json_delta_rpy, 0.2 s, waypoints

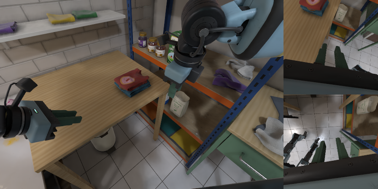R 434 -142 1122, 15 0 -99, 69 -72 10, 28. L 401 182 1067, 51 -53 -68, -72 -69 -1, 22. Base. Head -6 45. Camera 152 -6 1392, 71 -7 -70, -10 -99 0

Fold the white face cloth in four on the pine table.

{"right": {"position": {"x": 0.1, "y": -1.7, "z": -0.2}, "rotation": {"roll": 0.1, "pitch": 0.0, "yaw": 0.0}}, "left": {"position": {"x": 0.1, "y": -1.6, "z": 0.3}, "rotation": {"roll": 0.1, "pitch": 0.0, "yaw": 0.0}}, "base": {"forward": 1.3, "left": -25.7, "turn_left": -5.1}}
